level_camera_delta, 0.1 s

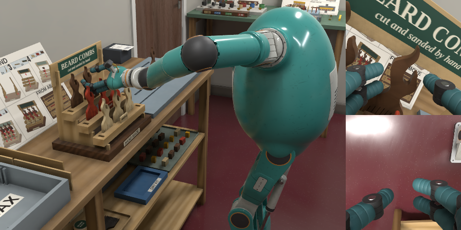R 512 1094 1882, -1 100 2, -39 2 -92, 21, tips 0 -20 146, 12 18 146, -12 18 146. L -286 507 1374, -89 13 43, 32 -49 81, 44, tips 0 31 145, 12 -30 146, -12 -30 147. Base. Camera 1586, 0 43 90, 100 1 0

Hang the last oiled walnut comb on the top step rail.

R500500500500500500501t500500500i500500500m500500500 L514482494500500500501t500500500i500500500m500500500 B500500500
